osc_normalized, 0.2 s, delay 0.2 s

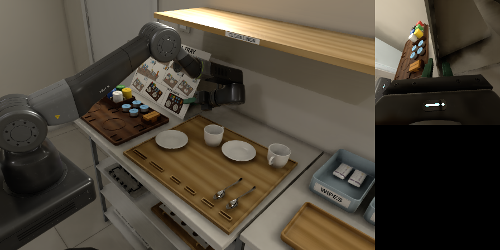R 695 -37 932, -13 91 -40, 86 -10 -50, 21. Base. Camera -119 -700 1459, 66 54 -52, 65 -76 4

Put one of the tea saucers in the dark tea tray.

[0.020, -0.080, 0.052, 0.000, 0.000, 0.000, 0.60, 0.000, 0.000, 0.000]
